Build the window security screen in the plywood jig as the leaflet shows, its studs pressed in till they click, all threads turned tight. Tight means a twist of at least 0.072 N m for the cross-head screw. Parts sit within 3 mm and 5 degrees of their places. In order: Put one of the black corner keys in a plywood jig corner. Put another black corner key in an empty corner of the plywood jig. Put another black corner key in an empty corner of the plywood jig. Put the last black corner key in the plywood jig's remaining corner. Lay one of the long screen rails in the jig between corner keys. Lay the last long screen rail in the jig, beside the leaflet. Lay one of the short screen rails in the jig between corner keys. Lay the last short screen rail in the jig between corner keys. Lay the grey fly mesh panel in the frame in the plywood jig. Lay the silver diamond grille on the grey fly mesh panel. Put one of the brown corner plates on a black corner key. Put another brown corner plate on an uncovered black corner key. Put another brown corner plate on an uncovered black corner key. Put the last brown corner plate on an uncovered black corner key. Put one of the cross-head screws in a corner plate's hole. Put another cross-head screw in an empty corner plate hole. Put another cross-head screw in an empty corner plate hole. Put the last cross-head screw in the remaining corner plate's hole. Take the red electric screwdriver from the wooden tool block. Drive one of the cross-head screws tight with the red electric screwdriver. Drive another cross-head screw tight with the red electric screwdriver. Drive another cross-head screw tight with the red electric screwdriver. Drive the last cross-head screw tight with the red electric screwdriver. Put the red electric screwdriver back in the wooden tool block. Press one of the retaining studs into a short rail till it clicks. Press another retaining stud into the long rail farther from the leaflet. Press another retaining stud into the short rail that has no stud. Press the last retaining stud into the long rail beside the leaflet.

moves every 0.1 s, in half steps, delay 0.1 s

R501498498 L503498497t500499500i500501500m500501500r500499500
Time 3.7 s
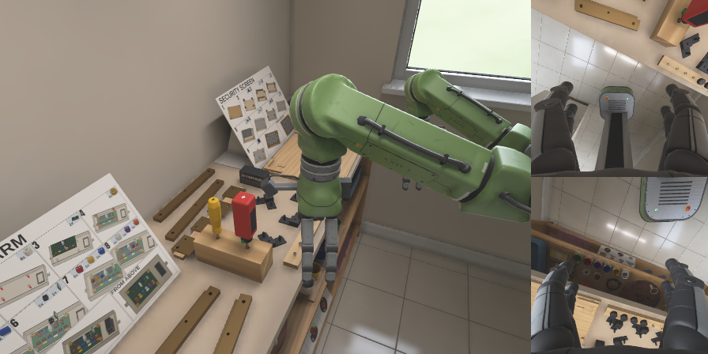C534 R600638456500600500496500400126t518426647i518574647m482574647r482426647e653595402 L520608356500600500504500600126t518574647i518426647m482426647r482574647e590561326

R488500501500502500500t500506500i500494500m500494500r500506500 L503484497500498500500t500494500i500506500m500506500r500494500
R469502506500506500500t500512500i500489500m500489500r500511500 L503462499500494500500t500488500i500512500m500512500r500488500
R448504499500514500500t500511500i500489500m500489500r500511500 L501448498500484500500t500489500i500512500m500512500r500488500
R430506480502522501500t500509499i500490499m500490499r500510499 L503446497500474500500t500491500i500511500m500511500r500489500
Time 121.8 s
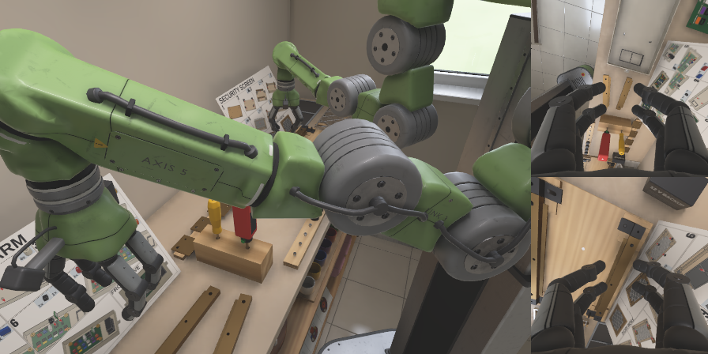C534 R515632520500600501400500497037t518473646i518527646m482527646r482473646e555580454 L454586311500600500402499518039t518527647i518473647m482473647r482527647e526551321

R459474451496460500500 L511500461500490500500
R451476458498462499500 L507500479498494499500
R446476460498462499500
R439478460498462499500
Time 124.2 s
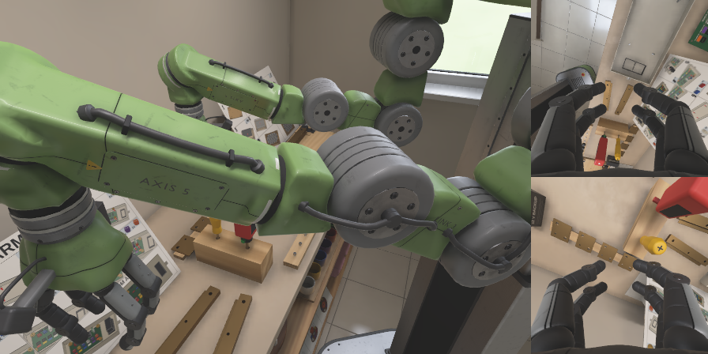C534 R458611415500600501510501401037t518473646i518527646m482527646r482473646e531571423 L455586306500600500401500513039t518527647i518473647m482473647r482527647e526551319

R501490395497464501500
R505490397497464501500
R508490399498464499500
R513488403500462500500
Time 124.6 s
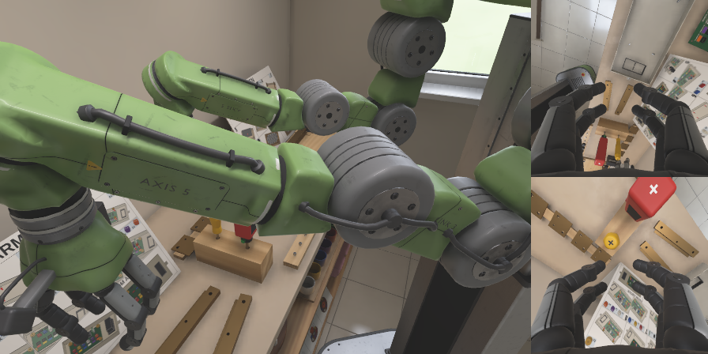C534 R458609393501600500537500407037t518473646i518527646m482527646r482473646e529569414 L455586306500600500401500513039t518527647i518473647m482473647r482527647e526551319

R518490407499462502500
R522490413497462501500
R524490418497462501500
R527492425498462499500
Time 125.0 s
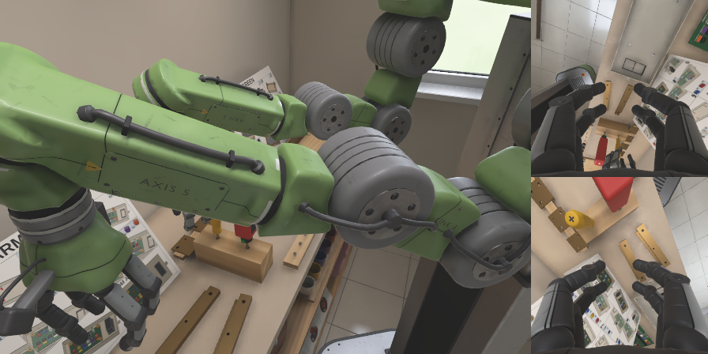C534 R462608373500600501562500421037t518473646i518527646m482527646r482473646e528568406 L455586305500600500401500513039t518527647i518473647m482473647r482527647e526551319

R529492430498464499500
R531494435499464502500
R533494442499464502500
R525496463498474499500
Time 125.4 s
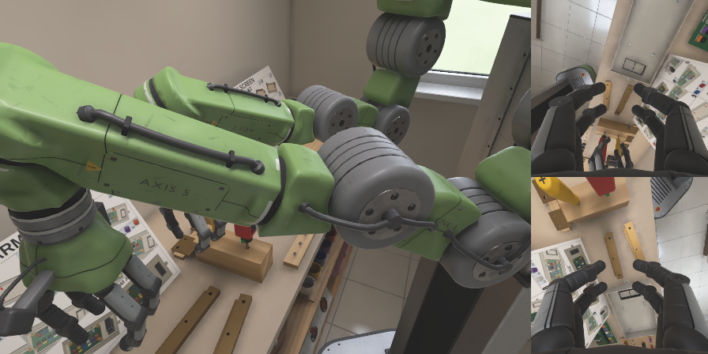C534 R468606359500600501581501441037t518473646i518527646m482527646r482473646e530567399 L455586305500600500401500513039t518527647i518473647m482473647r482527647e526551319

R513496486498488499500
hold
hold
hold
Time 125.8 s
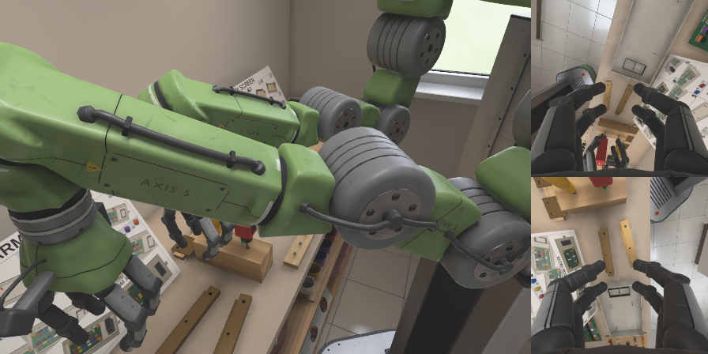C534 R470606356500600500584500446037t518473646i518527646m482527646r482473646e530567399 L455586305500600500401500513039t518527647i518473647m482473647r482527647e526551319

hold
hold
R502500505 L502498505
hold
hold
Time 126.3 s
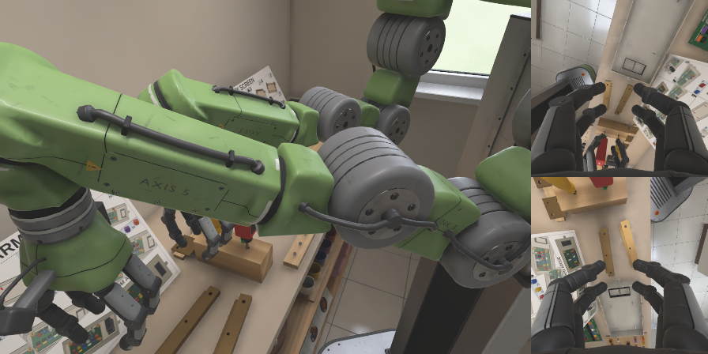C534 R470606357500600500584500446037t518473646i518527646m482527646r482473646e530567399 L455586306500600500401500513039t518527647i518473647m482473647r482527647e526551319

R504500500500498500500
R517498481500484500500
R533498465500470500500
R540500461500464500500
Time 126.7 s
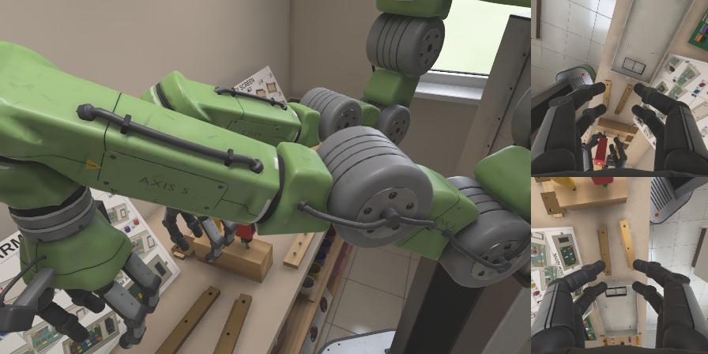C534 R473606353500600500590500456037t518473646i518527646m482527646r482473646e532568397 L454586306500600500401500513039t518527647i518473647m482473647r482527647e526551319

R540512465500464500500
R528548482500478500500e516528498
R514586498500492500500
R505604504e509558509 Le496498500
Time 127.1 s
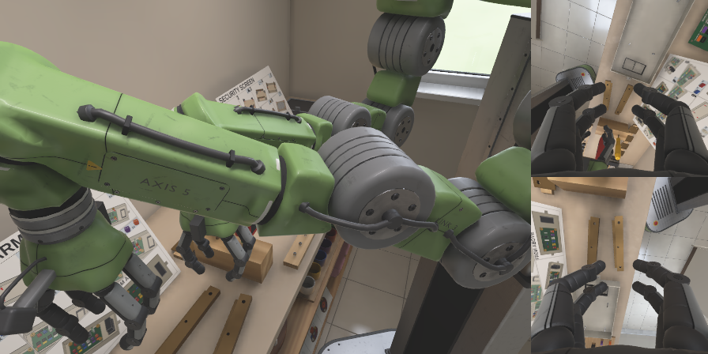C534 R479616348500600501596500472037t518473646i518527646m482527646r482473646e535574396 L455586306500600500401500513039t518527647i518473647m482473647r482527647e526551319

R500608504
R501608503
R502604501 L504498502
R504598502
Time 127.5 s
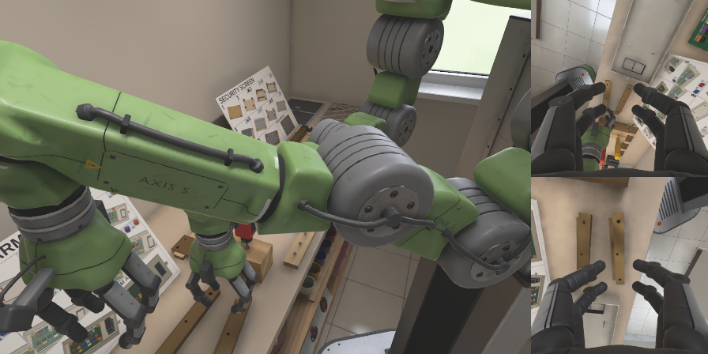C534 R478640348501600501596499472038t518473646i518527646m482527646r482473646e537586398 L454586306500600500401500513039t518527647i518473647m482473647r482527647e526550319

R503584503
R503562503
R501540503
R501520503
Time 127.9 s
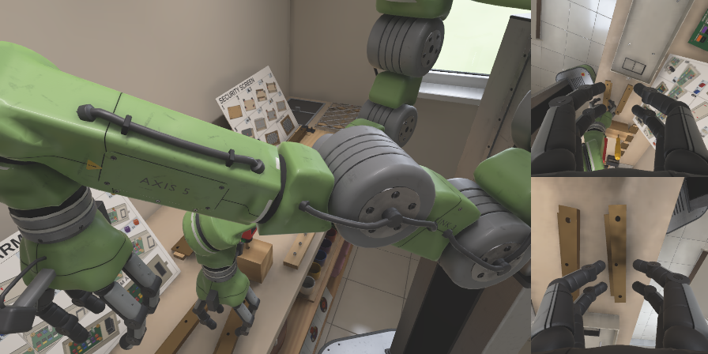C534 R479655348501600501596500472037t518473646i518527646m482527646r482473646e537593398 L455586306500600500401500513039t518527647i518473647m482473647r482527647e526550319

hold
R502498501
hold
hold
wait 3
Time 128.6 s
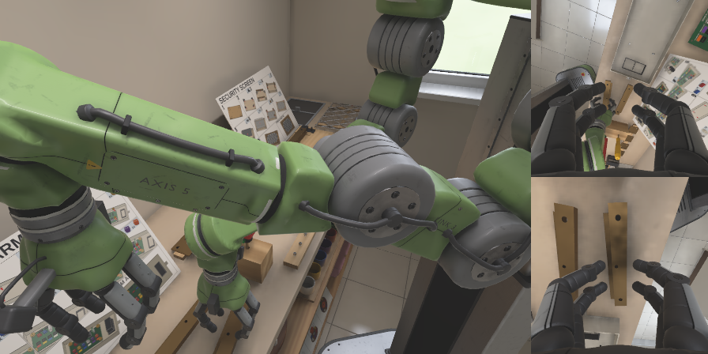C534 R478655348500600501596500472037t518473646i518527646m482527646r482473646e537594398 L455586306500600500401500513039t518527647i518473647m482473647r482527647e526550319

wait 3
R502518501
R503538499
R503538499
R502528501t500501500i500498500m500498500r500502500
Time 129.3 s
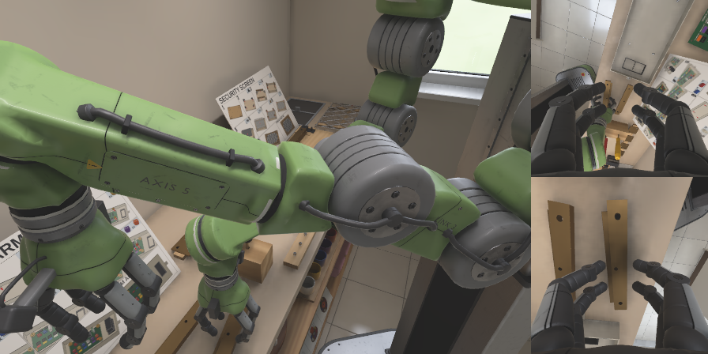C534 R479661348501600501596500472037t518473646i518527646m482527646r482473646e537596398 L455586306500600500401500513039t518527647i518473647m482473647r482527647e526550319

R501518503497500501500i500497500m500497500r500503500
R503514503t500507498i500489497m500489497r500511497
R504508502t500500501i500499500m500499500r500501500
R504504502t500506499i500491498m500491498r500509498
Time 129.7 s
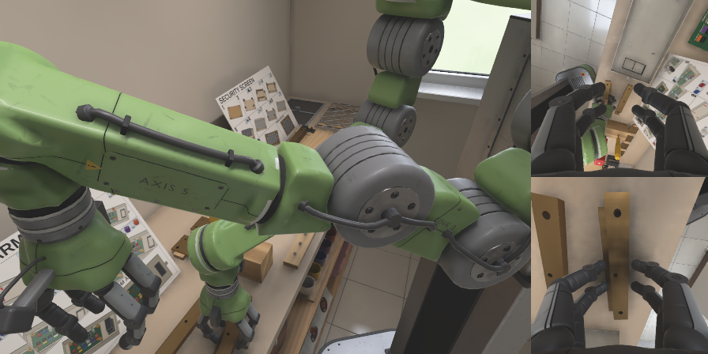C534 R479665348500600500596500472027t518477645i518521645m482521645r482479645e537597398 L455586306500600500401500513039t518527647i518473647m482473647r482527647e526550319

R502502501t500498502i500504502m500504502r500497502
R502502501t500499501
Rt500497501i500505502m500505502r500496502
Rt500499500m500502501r500497501
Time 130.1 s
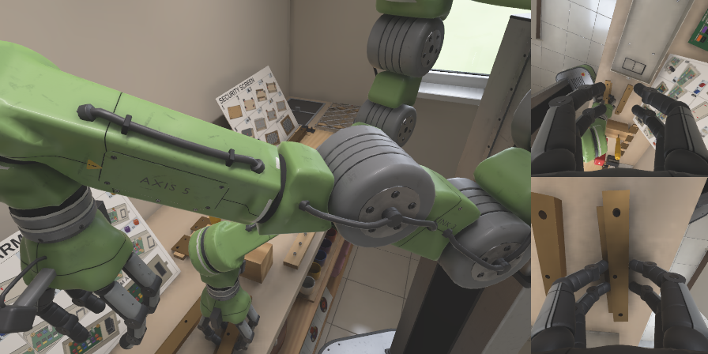C534 R479665348500600500596500472031t518476647i518523647m482523646r482477646e537597398 L455586306500600500401500513039t518527647i518473647m482473647r482527647e526550319

Rt500502499i500497499m500498499r500502499
Rt500508498i500488497m500489497r500510497
Rt500514495i500480493m500480493r500519493
Rt500517494i500477491m500477491r500524491
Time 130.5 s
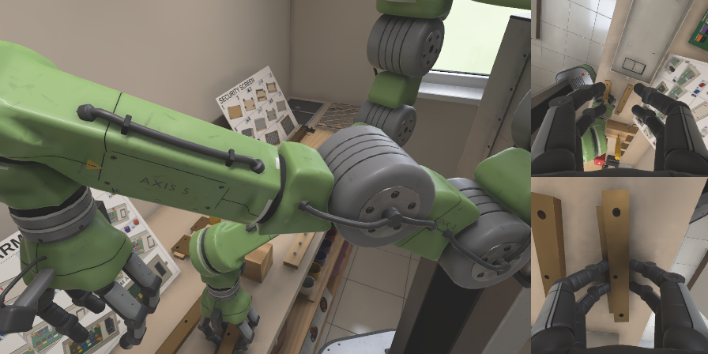C534 R479666348500600500596500472023t518480646i518519646m482520646r482480646e537597398 L455586306500600500401500513039t518527647i518473647m482473647r482527647e526550319

Rt500513495i500481492m500480492r500520492
R501500503t500511497i500483494m500483494r500517494
Rt500513495i500480492m500480492r500520492
Rt500514495i500479491m500479491r500521491
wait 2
R502486501
R502470501
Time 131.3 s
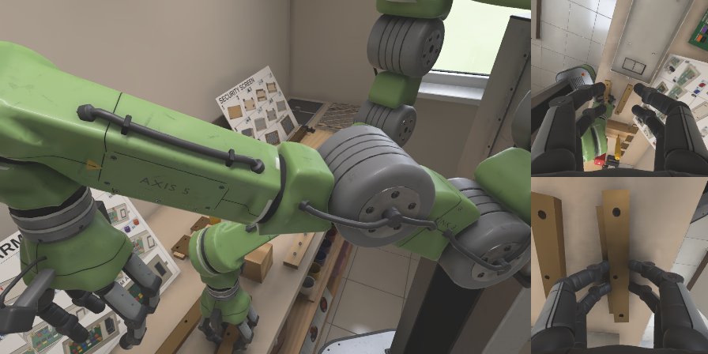C534 R479666348500600500596500472022t518481645i518519645m482520645r482481645e537597398 L455586306500600500401500513039t518527647i518473647m482473647r482527647e526550319

R502454501
R503442503
R504422502
R502404501
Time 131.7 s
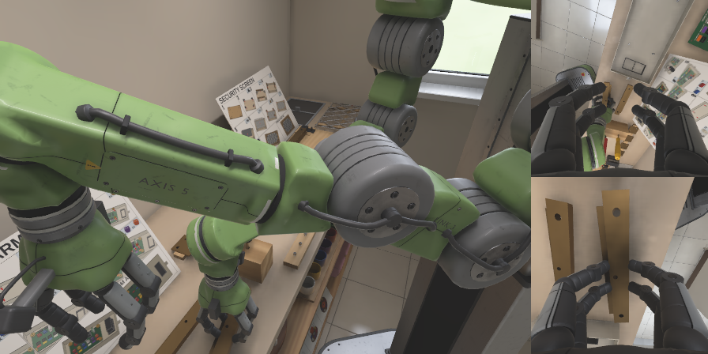C534 R479655348500600500596500472022t518481646i518519645m482519645r482481645e538593399 L455586306500600500401500513039t518527647i518473647m482473647r482527647e526550319

R502392501
R501390503
R501388503
R501388503
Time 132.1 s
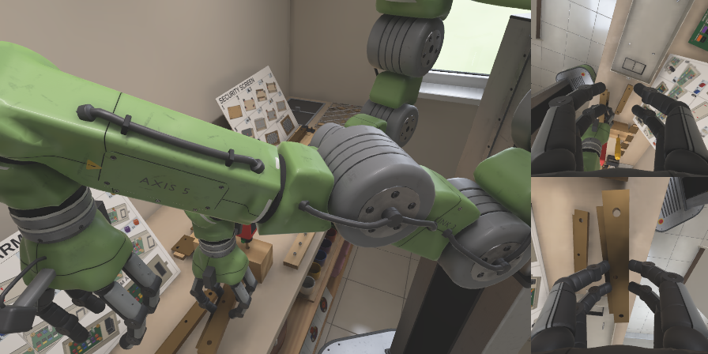C534 R479632348500600499596500472022t518481646i518519645m482519645r482481645e537581398 L455586306500600500401500513039t518527647i518473647m482473647r482527647e526550319

R502388501
R501392503501502498500
R495418515501512498500e487446499
R491448531501526498500e489470506
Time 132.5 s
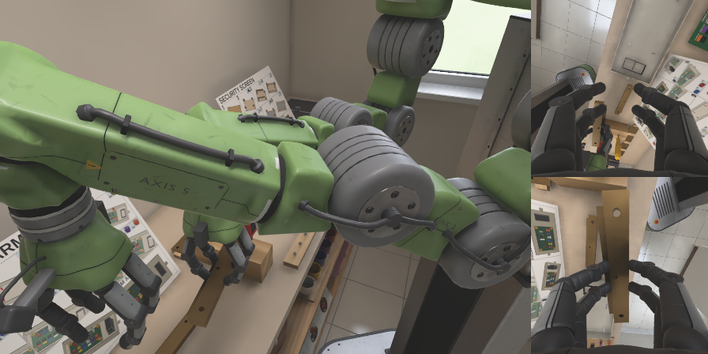C534 R478609348500600499595500470022t518481646i518519645m482519645r482481645e535568397 L455586306500600500401500513039t518527647i518473647m482473647r482527647e526550319

R481472537501534498500e485486509
R474484539500536500500e484492510 L504500506
R472490538500538500500e484494510 L503514519500502500500
R472492538502538501500e482494510 L503530537500506500500e498514504
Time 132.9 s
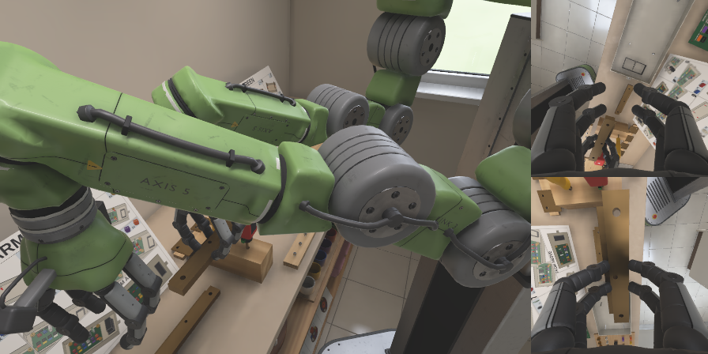C534 R474604356500600499585499447022t518481646i518519645m482519645r482481645e533566400 L455587306500600500401500513039t518527647i518473647m482473647r482527647e527552320

R473494540502538501500e483496512 L504544559500512500500
R476494544500538500500 L504550579500516500500
R477494547500538500500 L504558589500518500500
R476494548500538500500e484500515 L503558591500518500500e499528522
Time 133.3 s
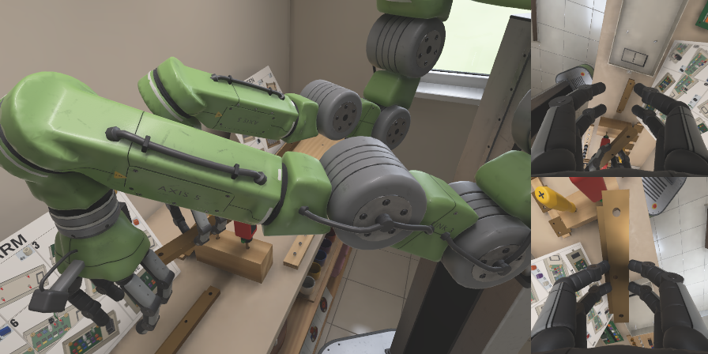C534 R467603364500600500566500425022t518481646i518519645m482519645r482481645e530564403 L455597320500600500403500523039t518527647i518473647m482473647r482527647e528560327

R478496549500538500500 L504566588500518500500
R479498552502538501500 L504570583501518503500
R481498553502538501500 L505576577502516501500
R483496554499538502500 L504580570502514501500
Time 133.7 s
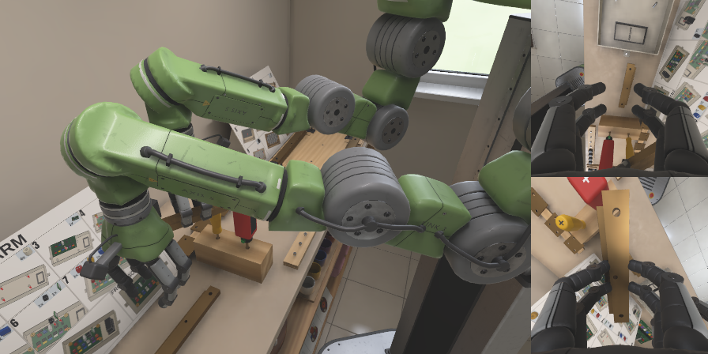C534 R462603375501600500542500409022t518481646i518519645m482519645r482481645e528564408 L455612339500600500407500536039t518527647i518473647m482473647r482527647e530569335

R484498554499538502500 L503588561500512500500
R485498557502538501500 L504592554499512502500
R486498560502536501500 L504598544501510503500
R488498560500536500500 L503600532502506501500
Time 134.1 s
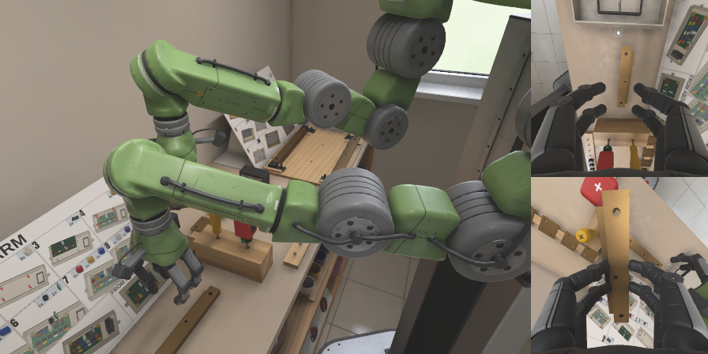C534 R458603387500600500514500401022t518481646i518519645m482519645r482481645e528563413 L455632352501600499410501545039t518527647i518473647m482473647r482527647e531581340

R489498563500538500500 L502594521502504501500
R491498564500538500500 L501582512
R494500563500538500500e496496514 L503564503e502548501
R495500564502538501500 L503540499
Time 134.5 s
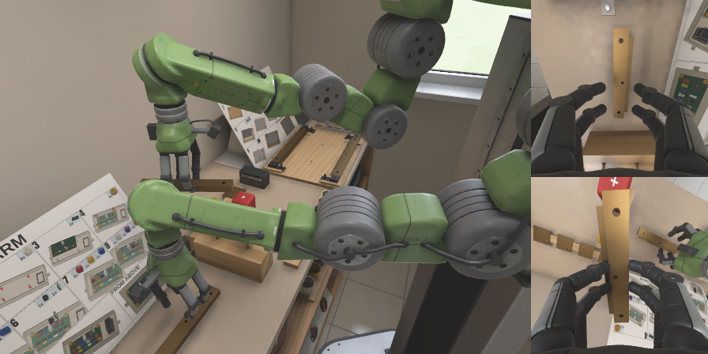C534 R455603401500600499486499401022t518481646i518519645m482519645r482481645e528561419 L455651356501600500412501547039t518527647i518473647m482473647r482527647e531590342

R499500565502538501500 L503518497
R499500565500538500500
R501500566500538500500
R501502566502538501500
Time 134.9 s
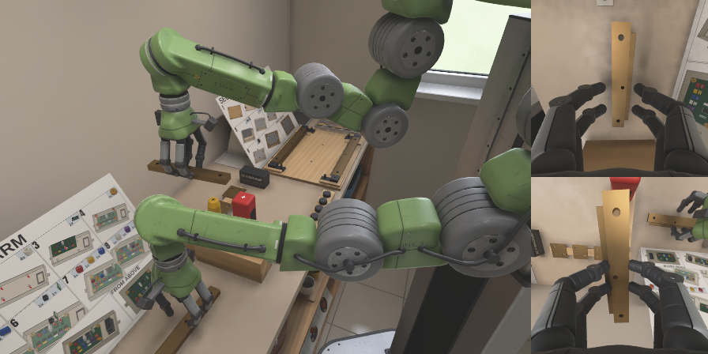C534 R453603416500600499458499409022t518481646i518519645m482519645r482481645e528563424 L455655356500600500412500547039t518527647i518473647m482473647r482527647e531592342

R503504567502538501500
R504502565500538500500
R506504564500538500500
R509508563502536501500
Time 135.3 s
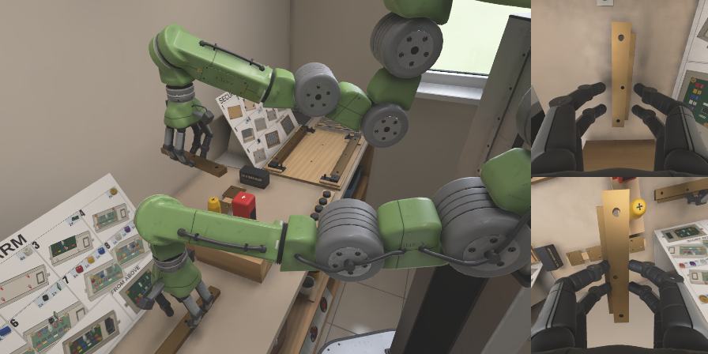C534 R453604430500600499434499425022t518481646i518519645m482519645r482481645e528564430 L455655356500600500412500547039t518527647i518473647m482473647r482527647e531592342

R518520558502534501500
R529534548500530500500
R547556523501518498500
R564572500
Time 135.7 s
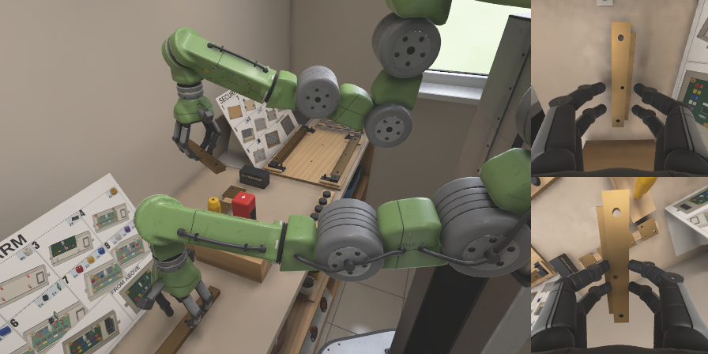C534 R458610442500600500418499443022t518481646i518519645m482519645r482481645e533572433 L455655356500600500412500547039t518527647i518473647m482473647r482527647e531592342

R577572489
R581560486
R555536490
R521512496
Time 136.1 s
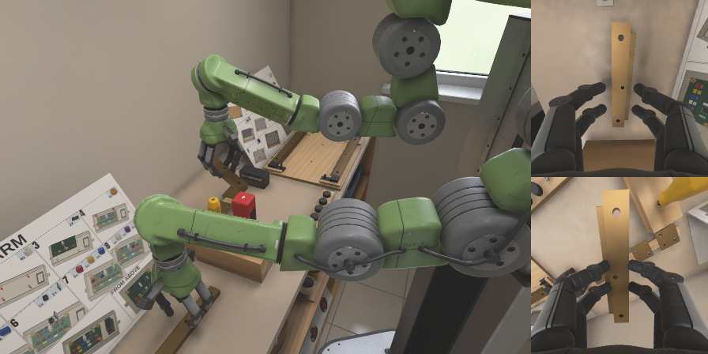C534 R473625440500600500418500443022t518481646i518519645m482519645r482481645e548585431 L455655356500600500412500547039t518527647i518473647m482473647r482527647e531592342

L500500500
hold
R501498498e491526500
hold
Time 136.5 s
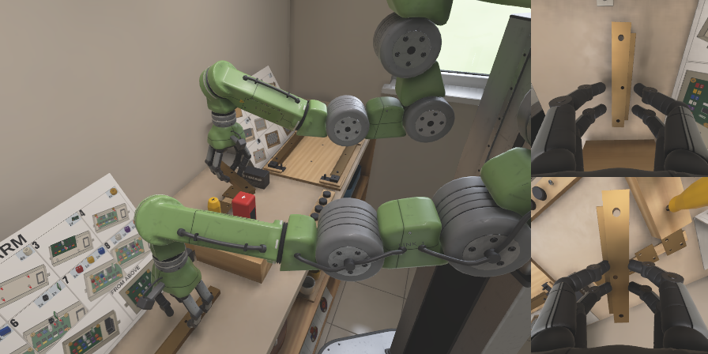C534 R473626440500600500418500443022t518481646i518519645m482519645r482481645e547585431 L455655356500600500412500547039t518527647i518473647m482473647r482527647e531592342

L504496495
hold
hold
hold
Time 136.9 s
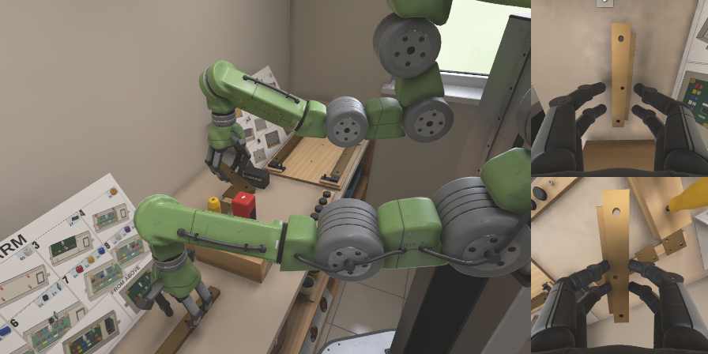C534 R474625440500600500418500443022t518481646i518519645m482519645r482481645e547586431 L455655356500600500412500547039t518527647i518473647m482473647r482527647e531592341

hold
R517528497
R531556494
R526556496 L505498498
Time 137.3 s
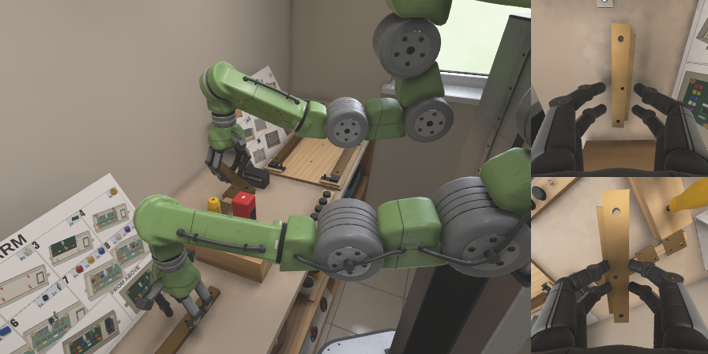C534 R476630440501600500418501443022t518481646i518519645m482519645r482481645e551590431 L455655356500600500412500547039t518527647i518473647m482473647r482527647e531592341

R512538499
R503520499
hold
Re497514501
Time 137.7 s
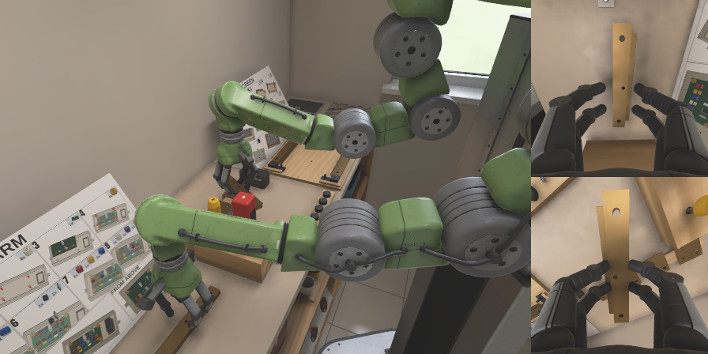C534 R478637440500600500418500443022t518481646i518519645m482519645r482481645e552593430 L455655356500600500412500547039t518527647i518473647m482473647r482527647e531592341

hold
hold
hold
hold
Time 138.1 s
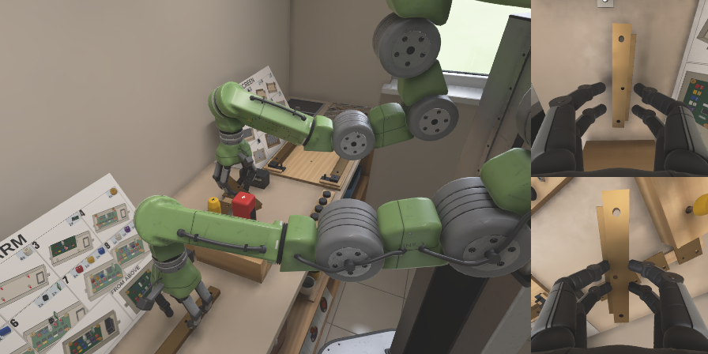C534 R478637440500600500418500443022t518481646i518519645m482519645r482481645e552594430 L455655356500600500412500547039t518527647i518473647m482473647r482527647e531592341

hold
hold
hold
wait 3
R504496495e498508499 Le497496501
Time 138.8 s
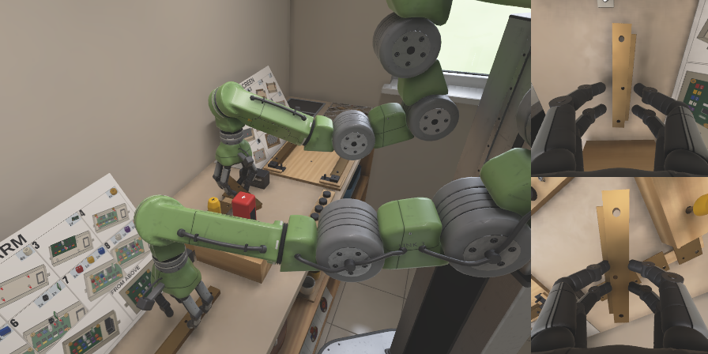C534 R478637440500600500418500443022t518481646i518519645m482519645r482481645e552594430 L455655356500600500412500547039t518527647i518473647m482473647r482527647e531592341

hold
hold
hold
L501518498499502502500
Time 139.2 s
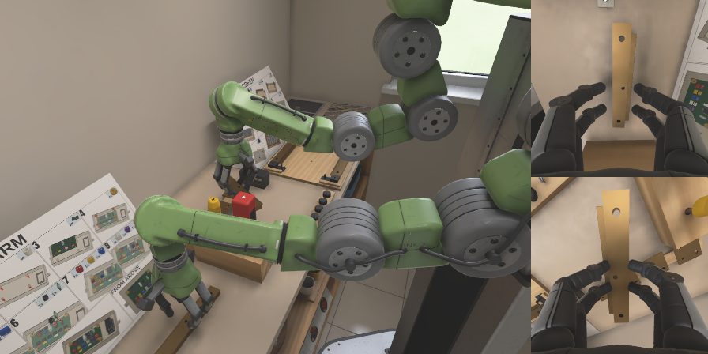C534 R478637440500600500418500443022t518481646i518519645m482519645r482481645e552595430 L455655356500600500412500547039t518527647i518473647m482473647r482527647e531592341

L501538498
L503538499
L503528499t500497500i500503500m500503500r500497500
L503518499t500496499i500504499m500504499r500496499
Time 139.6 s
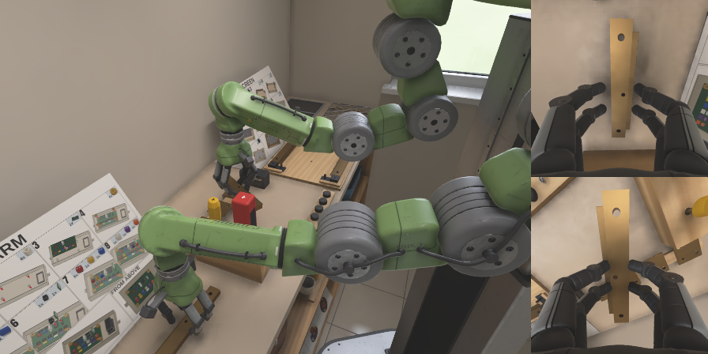C534 R478637440500600500418500443022t518481646i518519645m482519645r482481645e552595430 L455663356500600500412500547038t518527647i518473647m482473647r482527647e531594342

L504514500t500491497i500513497m500513497r500487497
L503508499t500499500i500501500m500501500r500499500
L503506497t500502501
Li500495502m500495502r500505502
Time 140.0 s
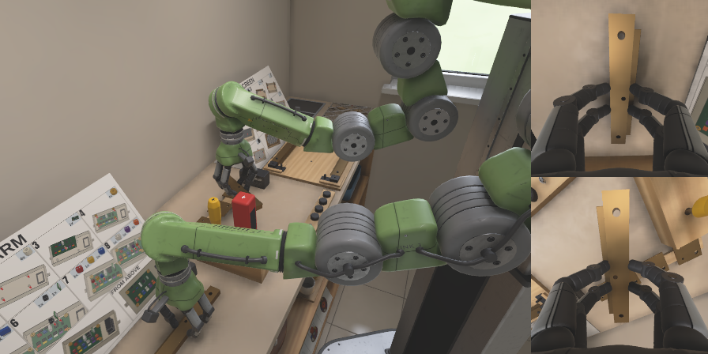C534 R478637440500600500418500443022t518481646i518519645m482519645r482481645e552595430 L455665356500600500412500547030t518523646i518477646m482477646r482523646e531595342

L503502499i500498501m500498501r500502501
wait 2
Lt500497500i500503500m500503500r500498500
Lt500497499i500505499m500505499r500496499
Lt500491497i500513496m500513496r500488496
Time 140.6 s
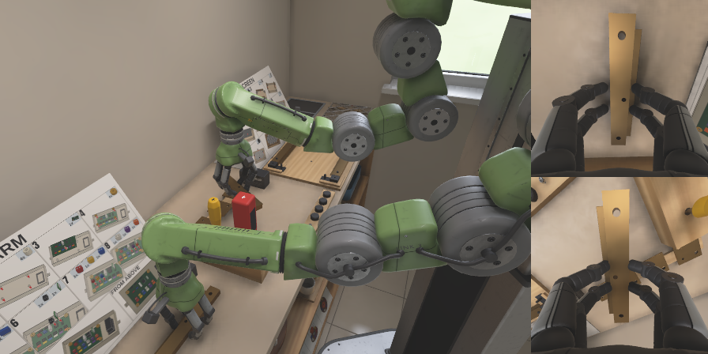C534 R478637440500600500418500443022t518481646i518519645m482519645r482481645e552595430 L455665356500600500412500547027t518522646i518479646m482479646r482521646e531595342

Lt500486495i500521492m500521492r500479493
Rt500515494m500480492r500522491 Lt500490497i500515495m500515495r500485495
Li500513496m500513496r500486496
Lt500490497i500515495m500515495r500484495
L503500499t500486495i500521492m500521492r500478492
Lt500485494i500522491m500522491r500478491
Lm500523491r500478491
hold
